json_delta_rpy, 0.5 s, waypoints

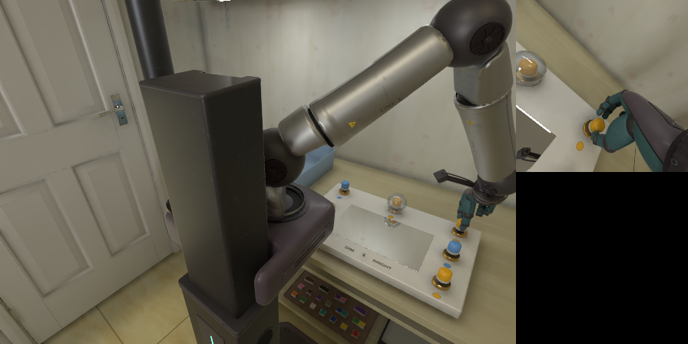R 499 -318 75, 1 -1 -100, 99 13 1, 32, tips 15 23 124, 23 70 126, 7 71 125, -10 40 66, -21 39 60. Base. Camera -315 -300 606, 64 59 -49, 65 -75 -5

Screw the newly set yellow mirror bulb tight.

{"arm": {"position": {"x": -3.4, "y": 0.5, "z": -1.5}, "rotation": {"roll": 0.4, "pitch": 0.5, "yaw": 66.8}, "grip": 0.33, "thumb": {"thumb_x": 0.2, "thumb_y": -0.3, "thumb_z": 0.1}, "index": {"index_x": 0.0, "index_y": -0.1, "index_z": 0.0}, "middle": {"middle_x": -0.1, "middle_y": 0.2, "middle_z": 0.1}, "ring": {"ring_x": 0.0, "ring_y": 0.1, "ring_z": 0.0}, "little": {"little_x": 0.3, "little_y": -0.1, "little_z": 0.0}}, "base": {"forward": 0.0, "left": 0.1, "turn_left": 0.0}}
